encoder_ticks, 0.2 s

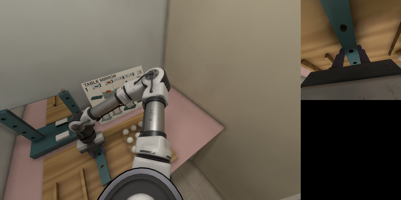R joints 23 103 -111 123 -74 69 73, 519 203 52, -24 -9 -97, 31 -95 1, 40. Torso joints 667. Base. Head -12 44. Camera 251 -16 662, 70 -14 -70, -20 -98 0
2309,3222,787,3443,1205,2838,2879,40,667,0,0,2048,1915,2554

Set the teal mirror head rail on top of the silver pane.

2323,3250,828,3452,1246,2861,2872,30,667,0,0,2048,1915,2554
